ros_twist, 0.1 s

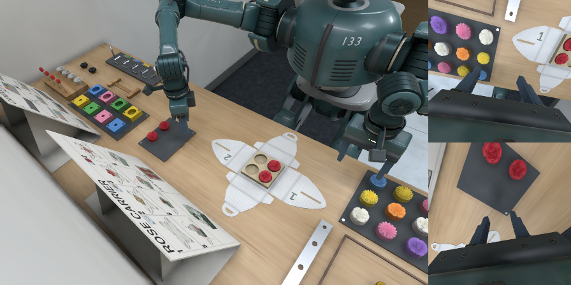R 449 -264 67, 0 1 -100, -70 -71 -1, 45. L 338 216 118, 1 1 -100, 0 -100 -1, 79. Base. Camera 806 226 659, -45 -47 -76, -64 76 -9

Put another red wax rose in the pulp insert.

right_twist: {linear: {x: 0.039, y: -0.219, z: -0.012}, angular: {x: 0.00, y: 0.00, z: 0.00}}
right_gripper: {position: 0.045}
left_twist: {linear: {x: 0.000, y: 0.000, z: 0.000}, angular: {x: 0.00, y: 0.00, z: 0.00}}
left_gripper: {position: 0.079}
cmd_vel: {linear: {x: 0.000, y: 0.000}, angular: {z: 0.00}}
